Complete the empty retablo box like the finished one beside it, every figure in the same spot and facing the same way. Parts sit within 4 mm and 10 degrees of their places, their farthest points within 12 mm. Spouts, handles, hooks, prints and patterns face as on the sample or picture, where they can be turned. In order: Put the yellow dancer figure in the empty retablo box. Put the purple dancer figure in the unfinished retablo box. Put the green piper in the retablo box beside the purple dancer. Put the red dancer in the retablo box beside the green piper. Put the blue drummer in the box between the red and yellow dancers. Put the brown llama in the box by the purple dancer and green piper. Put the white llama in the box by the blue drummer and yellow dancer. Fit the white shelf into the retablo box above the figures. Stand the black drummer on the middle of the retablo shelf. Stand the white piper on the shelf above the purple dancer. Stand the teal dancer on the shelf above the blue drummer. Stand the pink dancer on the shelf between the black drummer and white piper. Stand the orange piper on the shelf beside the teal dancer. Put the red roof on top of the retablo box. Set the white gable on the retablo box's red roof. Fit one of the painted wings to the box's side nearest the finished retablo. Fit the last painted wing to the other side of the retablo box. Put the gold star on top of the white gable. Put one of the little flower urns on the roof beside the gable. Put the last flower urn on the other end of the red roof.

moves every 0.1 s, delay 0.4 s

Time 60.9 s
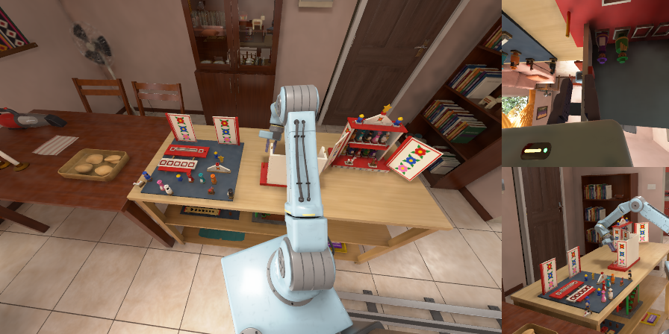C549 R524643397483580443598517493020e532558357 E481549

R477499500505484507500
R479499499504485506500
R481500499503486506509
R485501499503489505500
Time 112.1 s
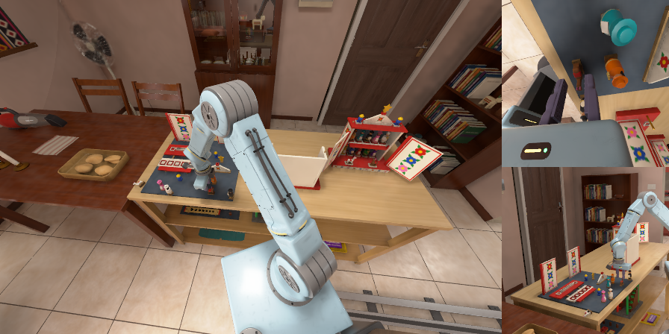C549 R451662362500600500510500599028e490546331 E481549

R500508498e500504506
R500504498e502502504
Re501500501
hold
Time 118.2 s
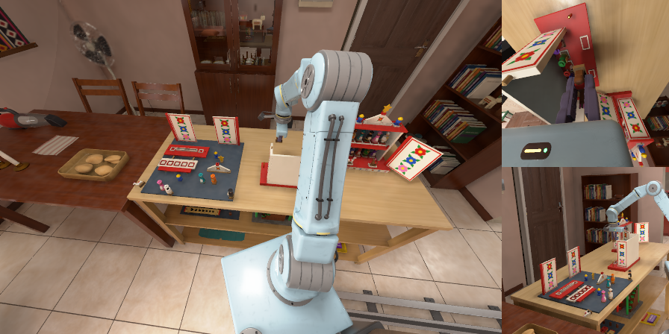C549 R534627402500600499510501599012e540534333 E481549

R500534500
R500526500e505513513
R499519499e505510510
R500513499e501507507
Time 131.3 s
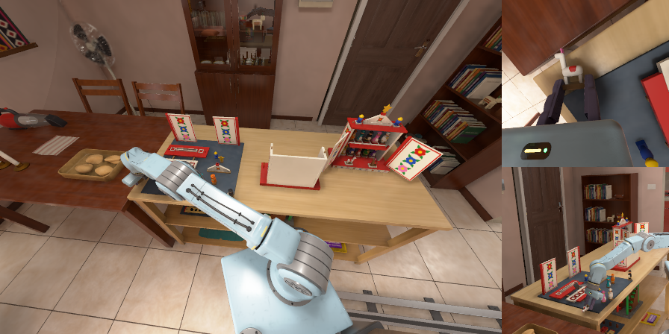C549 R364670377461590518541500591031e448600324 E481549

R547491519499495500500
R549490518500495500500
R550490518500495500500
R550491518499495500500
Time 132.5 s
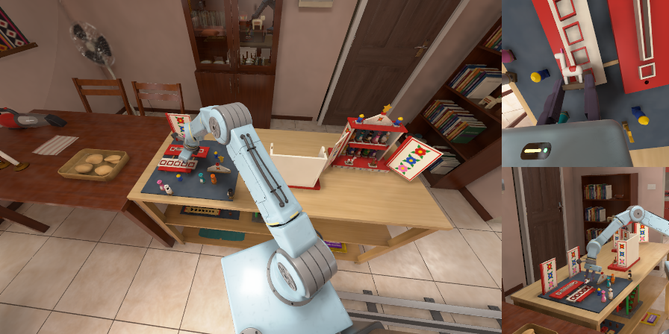C549 R420657403457590508519500598031e487567349 E481549

R551495518499494500500e539498512
R551497518500494500500e538501511
R551499518500493500500e535504510
R549503517499493500500e532507510
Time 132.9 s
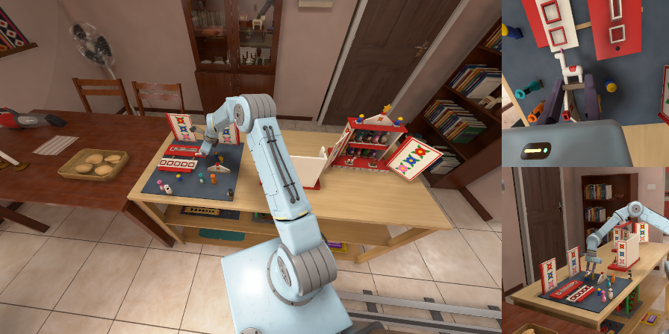C549 R442654411456590503509500600031e504563354 E481549

R551506518499493500500e531510511
R550511518500493500500e530515511
R549515517500493500500e529518511
R548518516500493499500e527521512
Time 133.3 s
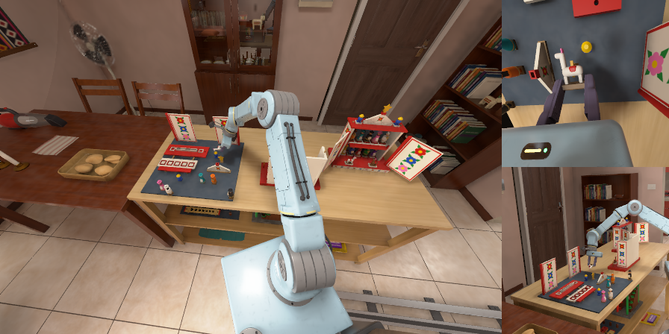C549 R464652419456590498498501600031e520563359 E481549

R547519516500493499500
R543520515500494500500
R538519513500494500500
R529516508500495500500
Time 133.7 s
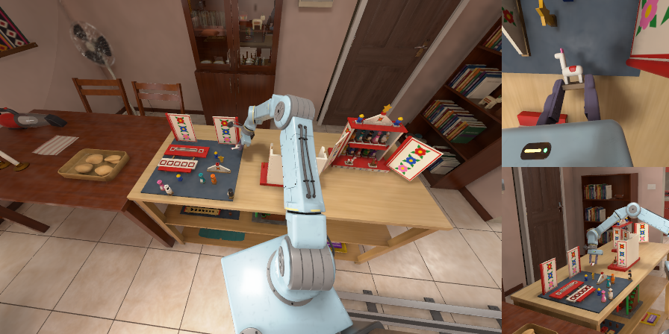C549 R486658427456590493487501599031e534570364 E481549

R520513504500496500500
R508511499
R499511495500499500500
R496511495
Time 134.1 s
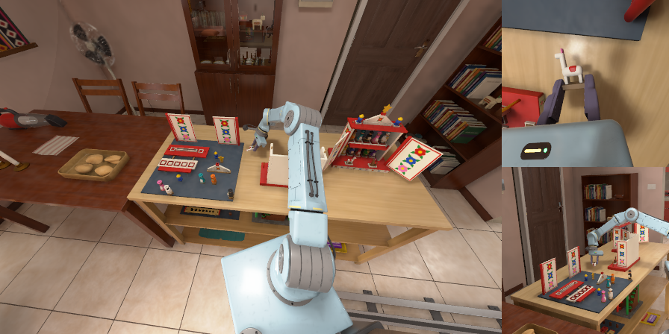C549 R504666433457590489478501597031e543580369 E481549

R498511498
R500508499
hold
hold
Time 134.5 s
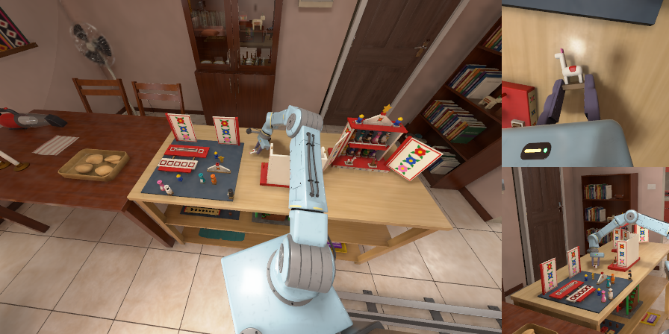C549 R507671432457589488475501597031e546584370 E481549

hold
hold
hold
hold
R499502500499499500500
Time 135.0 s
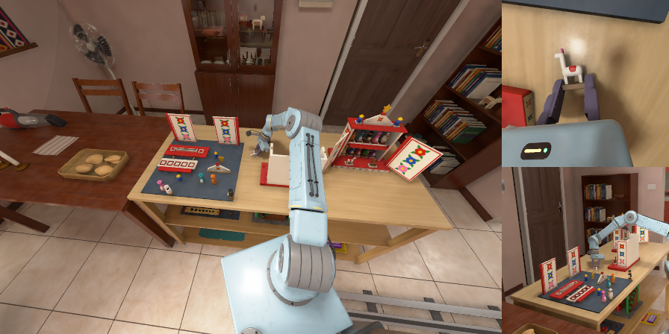C549 R507674432457590488475501597031e546585371 E481549

R499504500499498500500
R499506500499498500500
R500505500499498501500
R500504500
R500502500499499500500
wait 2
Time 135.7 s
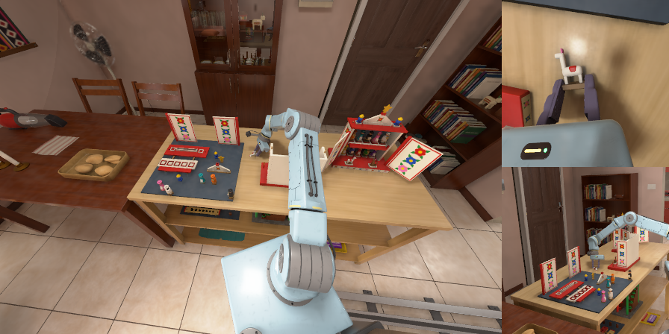C549 R506675432457589486473502596031e545587372 E481549

hold
R500501500500500500510
R500501500500500500507
hold
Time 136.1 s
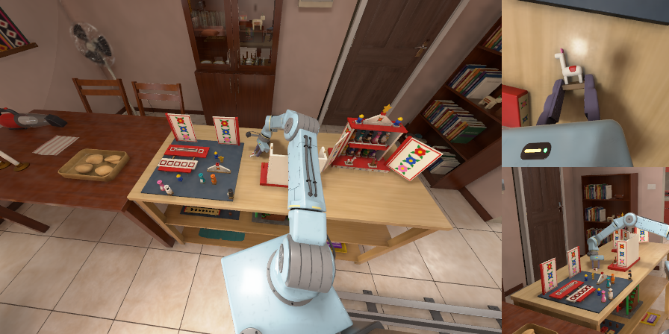C549 R506676432457589484471504596031e545589372 E481549

hold
R500498501
R501493502
R503485502
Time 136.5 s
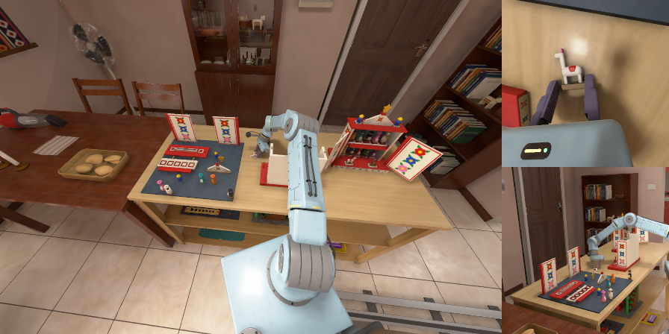C549 R506676432457589484471504596038e545589372 E481549

R505476502
R506475502
R504481502
R502490502
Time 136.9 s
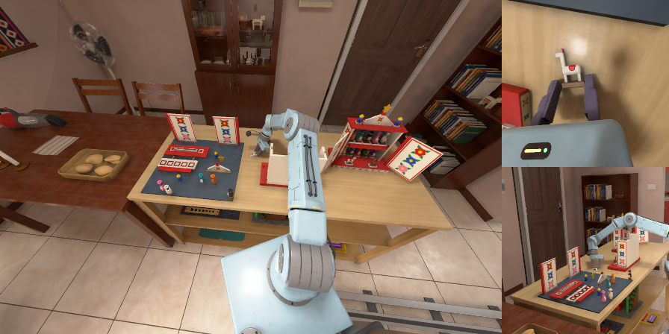C549 R507674432457589484471504596038e545589372 E481549

hold
R500499500
hold
hold
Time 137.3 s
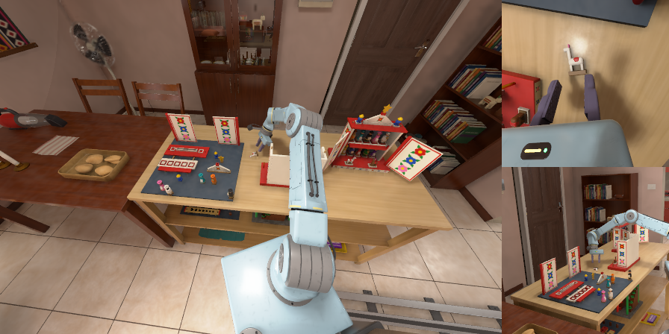C549 R509665433457589484471503596038e546583370 E481549

R500498503500500499500
R501495505500500497500
R500492506500500494500
R499490505500500491500
R498492504500500491500
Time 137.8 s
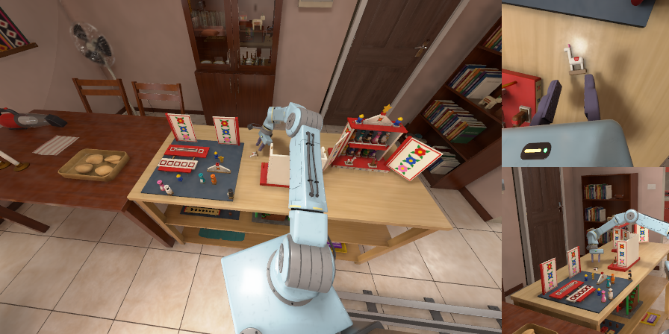C549 R509664434457589484471504596038e546583370 E481549

R498494502500500492509
R497496500501500491500
R497498500501501490500
R497501499501501491500
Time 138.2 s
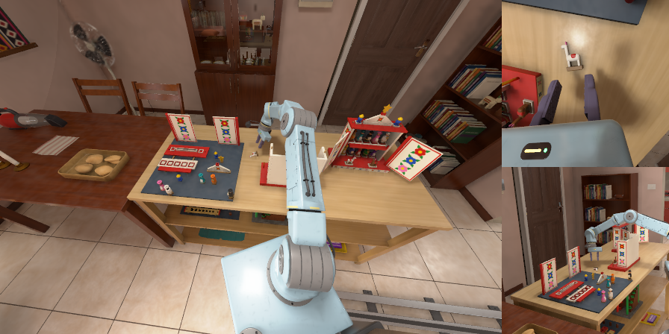C549 R509661436467593484471506596038e541582370 E481549

R497503499502500491500
R497504498503500491500
R496506499503500491500
R497506499503500491500
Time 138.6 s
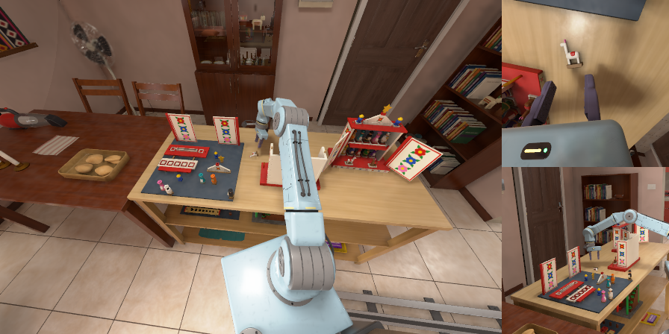C549 R508660436480597485473509596047e534580370 E481549

R497506498503500492500e491498498
R497508498504500493500e491497498
R498510498504500492500
R497508498504500492500
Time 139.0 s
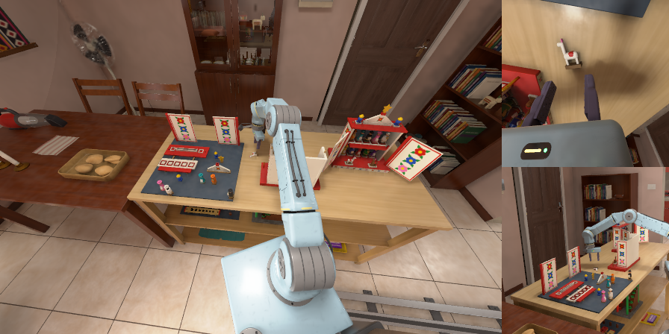C549 R506662436493599489474509596047e527578368 E481549

R497508499504500493500
R498509499505500494500
R498511499505499494500
R499509499504499495500
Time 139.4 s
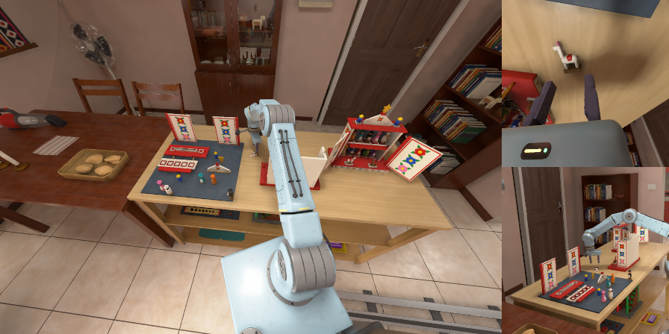C549 R505666435505600495475506597047e522577367 E481549

R501508500502500497500
R501505500501500499500
hold
hold
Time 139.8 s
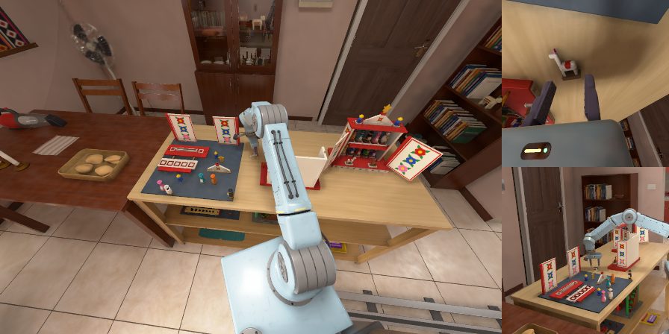C549 R504670434514599502475501597047e516577366 E481549

hold
hold
hold
hold
R500500500501500498500
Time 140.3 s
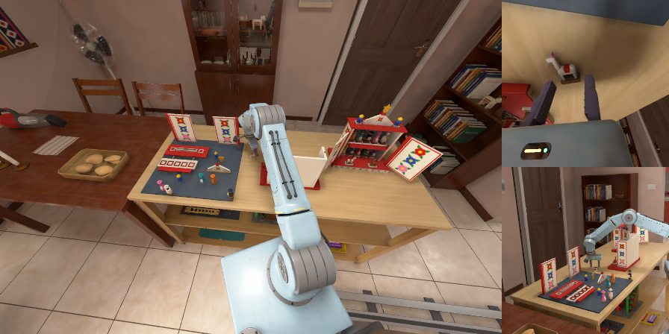C549 R504672434516599504475500597047e515577366 E481549

R500500499501500496500
R499500498502501493500
R499500498502501491500
R499500497503501488500
R499499496504501485500
R498499495504500485500
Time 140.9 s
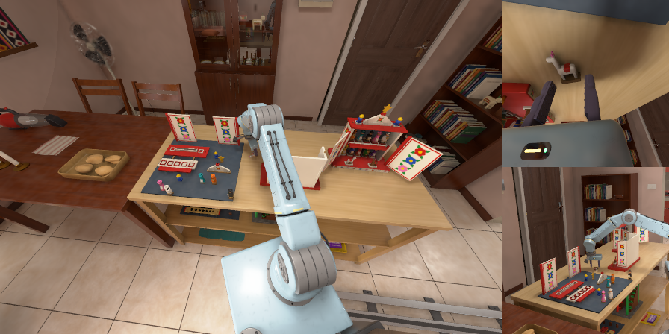C549 R505672434520598505475500597047e513577365 E481549

R499501496504500486500
R501503497503501488500
R501504498502501491500
R502507500
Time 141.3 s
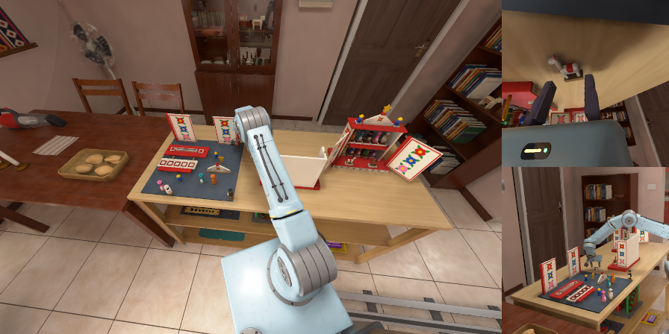C549 R504671432538592510476500597047e503578363 E481549

R503511500501500498500
R503510499
R502507498
R502504499
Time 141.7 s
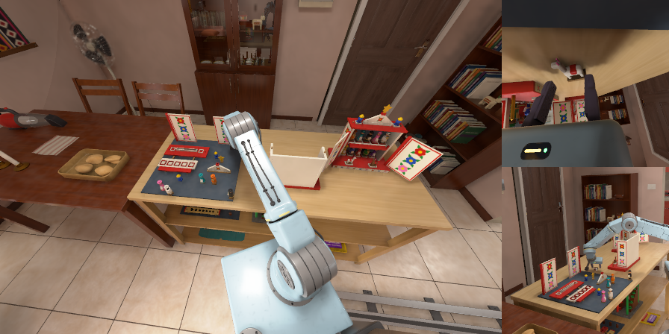C549 R505673431552584513477499597047e493582360 E481549

hold
R500501500500500500460
R500501500500500500460
R500501500500500500460
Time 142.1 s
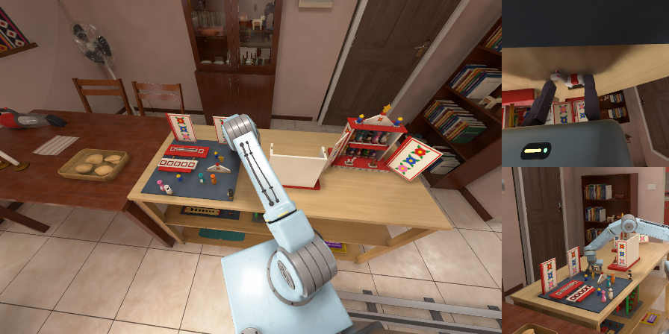C549 R506676431553584514477499597047e492584360 E481549

R500501501500500500460
R500501501500500500468
hold
hold
R500498500
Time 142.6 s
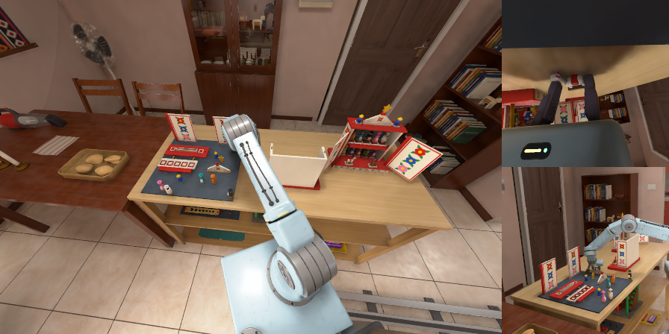C549 R506676431553584513477499597032e492584361 E481549

R500495500
R500490500
R500487500
R500488500
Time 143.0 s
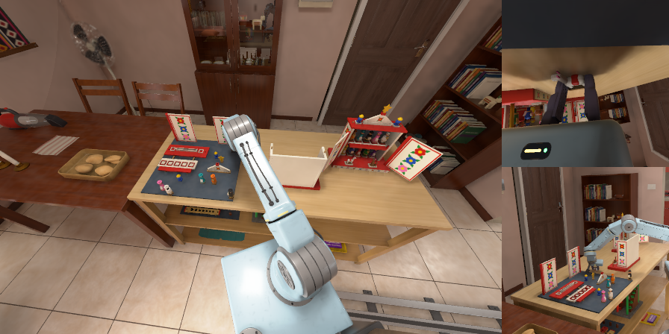C549 R506676431553584513477500597027e492585361 E481549

R500491500
hold
R500499500
hold
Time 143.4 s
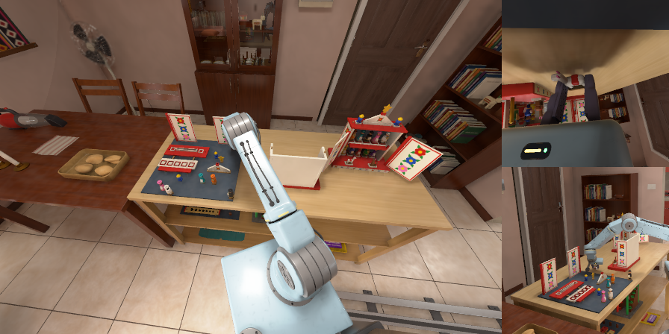C549 R506673431553584513477499597027e493582360 E481549

hold
R499499499499500501500
R499499497497501503500
R500497493495503505500
R501496491493504506500
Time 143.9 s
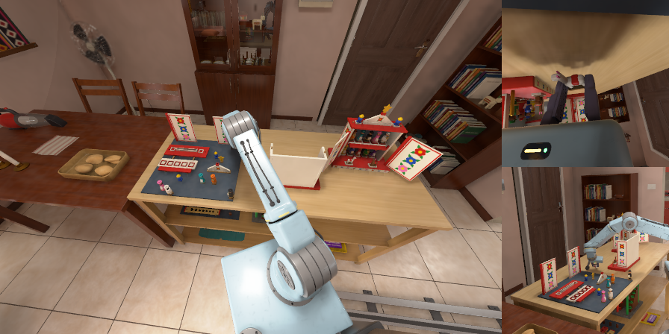C549 R506670431553584513477500597027e493580359 E481549

R501496490492504507500
R501497491492503506500e517495504
R502497491493503506500
R502497492494503506500
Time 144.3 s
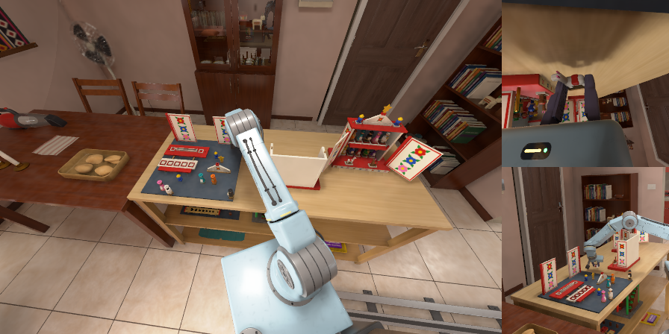C549 R505669429549587507480504598027e495579360 E481549

R501497491492504508500
R501497490490504511500
R502497491490504513500
R501497493491505514500
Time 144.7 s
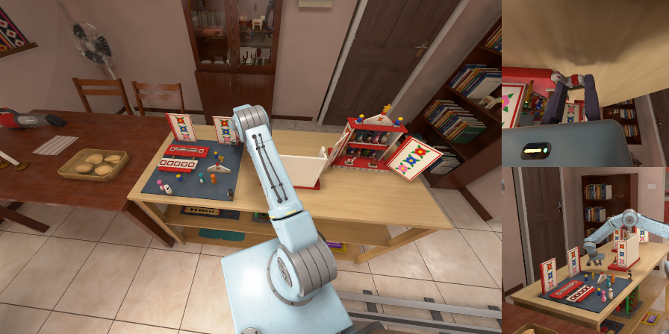C549 R506668425541591495484513598027e502576361 E481549

R500498496491504515500
R499499498492503515500
R499500499494504515500
R498500500494504516500
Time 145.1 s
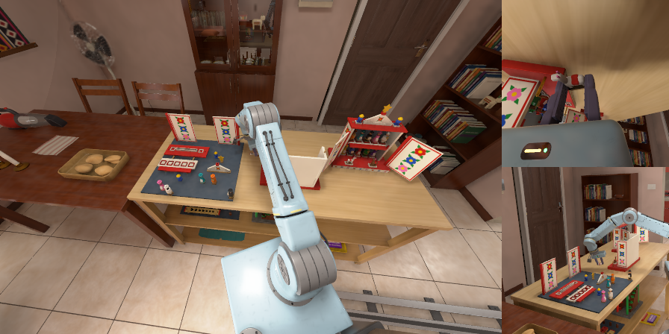C549 R507666421524595479487524596027e510575363 E481549

R498499502495503517500
R498500503497503516500
R499500503498503514500
R498500503498502513500
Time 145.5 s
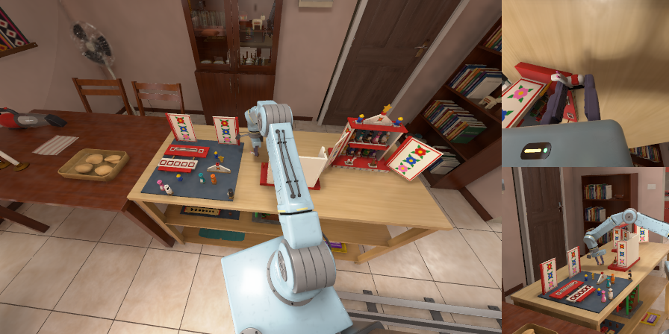C549 R506666420501595468486532594027e520577367 E481549

R498500504499502513500
R498500505500503515500
R498501506501504516500
R498501508502504517500
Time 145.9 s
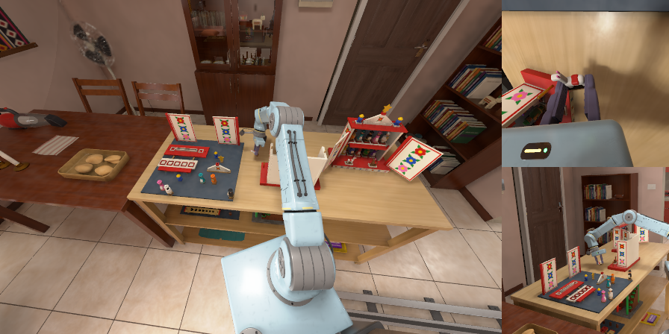C549 R505666421478590463482533593027e530580369 E481549

R498500508503503516500
R498500507503503515500
R498500506503503512500
R498501506503503510500
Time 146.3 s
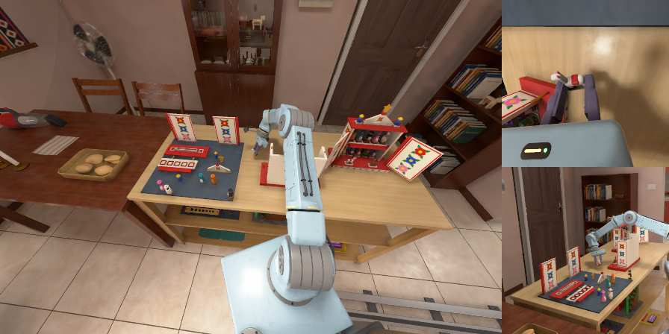C549 R504666424456583465480528594027e539584371 E481549

R497501506504503512500
R497501507505503514500
R497501506505503513500e522513499
R496501505505504512500e520512500
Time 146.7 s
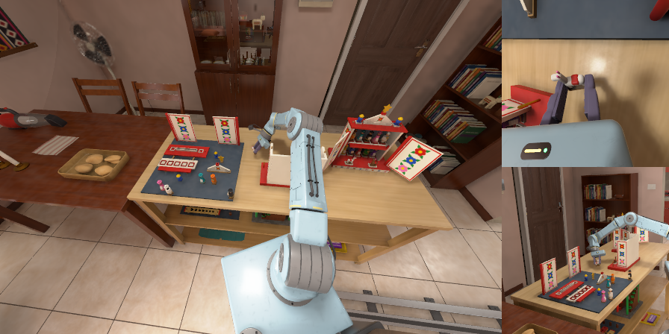C549 R503666427438573471479520596027e547588371 E481549

R496501503504503510500
R495502501503502508500
R494506500503502507500
R495509500504502506500
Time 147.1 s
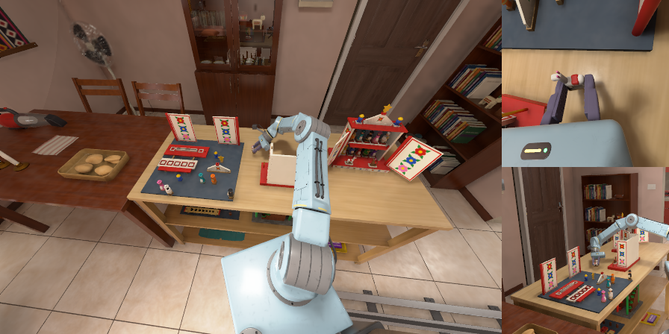C549 R502666429424562479481509598027e555592371 E481549

R497510500503502504500
R499509500
R499507500
R499504500
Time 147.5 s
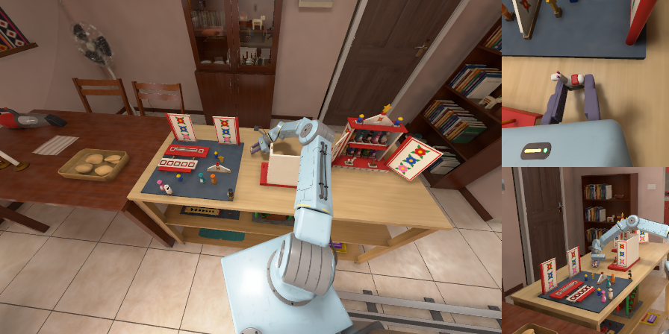C549 R499668430416553485483502599027e561596371 E481549

hold
hold
hold
hold
